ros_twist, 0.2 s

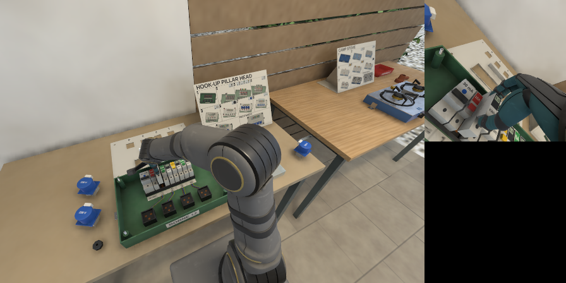R 493 142 107, -1 -1 -100, 100 0 -1, 39, tips 13 10 105, 18 62 106, 4 62 105. Base. Camera 14 124 663, 64 -30 -70, -43 -90 0

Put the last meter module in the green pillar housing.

twist: {linear: {x: 0.002, y: -0.002, z: -0.045}, angular: {x: 0.00, y: 0.00, z: 0.00}}
gripper: {position: 0.025}
thumb: {thumb_x: 0.000, thumb_y: 0.000, thumb_z: 0.000}
index: {index_x: 0.000, index_y: 0.000, index_z: 0.000}
middle: {middle_x: 0.000, middle_y: 0.000, middle_z: 0.000}
cmd_vel: {linear: {x: 0.000, y: 0.000}, angular: {z: 0.00}}
